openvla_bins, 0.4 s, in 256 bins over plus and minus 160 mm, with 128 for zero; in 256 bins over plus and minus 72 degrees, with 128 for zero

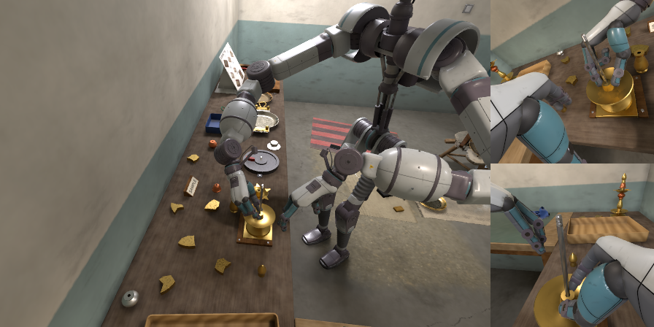R 43 181 988, 52 78 36, -20 52 -83, 9, tips 25 35 153, 26 74 155, 9 56 78. L 187 181 918, -4 79 61, 90 -24 36, 119, tips 22 14 152, 30 -130 154, 6 -130 154. Base. Camera 839, 4 -79 -61

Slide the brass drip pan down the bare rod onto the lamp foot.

128 147 143 128 128 128 0 125 117 132 126 138 133 128 128 128 128 128 128 128 128 128 255 128 128 128 128 128 128 128 128 128 128 128 128
